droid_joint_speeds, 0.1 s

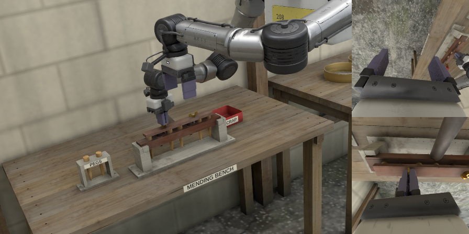R joints 4 30 -5 100 31 -101 87, 419 -383 177, 0 0 -100, -98 -21 0, 3. L joints 80 15 -81 90 81 -96 73, 528 -1 438, 0 0 -100, 0 -100 0, 94. Torso joints 580. Base. Camera 1082 1049 862, -41 -82 -39, -86 49 -13

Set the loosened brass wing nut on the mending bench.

[0.10, 0.47, -0.51, 0.00, 0.45, 0.32, -1.84, 1.00, 0.00, 0.00, 0.00, 0.00, 0.00, 0.00, 0.00, 0.00, 0.000, 0.000, 0.000, 0.00]
